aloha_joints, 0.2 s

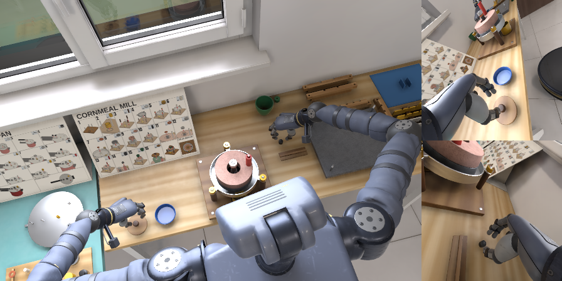R joints 76 48 -109 80 118 -29 -50, 563 -219 52, 0 0 -100, 48 88 0, 28, tips 16 25 124, 24 69 125, 6 69 125, -10 40 66, -21 39 59. L joints 57 91 -96 107 125 -31 -75, 359 393 76, 0 -1 -100, -52 85 -1, 33, tips 15 -23 124, 24 -71 125, 7 -71 125, -10 -40 66, -22 -39 59. Torso joints 748. Base. Camera -73 90 1307, 48 -2 -88, -21 -97 -9
[0.999, 1.594, -1.669, 1.867, 2.180, -0.549, -1.315, 0.34, 0.015, -0.023, 0.124, 0.024, -0.071, 0.125, 0.007, -0.071, 0.125, -0.010, -0.040, 0.066, -0.022, -0.039, 0.059, 1.331, 0.834, -1.910, 1.401, 2.059, -0.506, -0.881, 0.30, 0.016, 0.025, 0.124, 0.024, 0.069, 0.125, 0.006, 0.069, 0.125, -0.010, 0.040, 0.066, -0.021, 0.039, 0.059, 0.748, 0.000, 0.000, 0.000]

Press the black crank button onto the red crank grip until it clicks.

[0.984, 1.586, -1.682, 1.821, 2.243, -0.550, -1.402, 0.34, 0.015, -0.023, 0.124, 0.024, -0.071, 0.125, 0.007, -0.071, 0.125, -0.010, -0.040, 0.066, -0.021, -0.039, 0.059, 1.330, 0.834, -1.910, 1.400, 2.059, -0.506, -0.882, 0.30, 0.015, 0.025, 0.124, 0.024, 0.068, 0.126, 0.006, 0.069, 0.126, -0.010, 0.040, 0.066, -0.021, 0.038, 0.059, 0.748, 0.000, 0.000, 0.000]
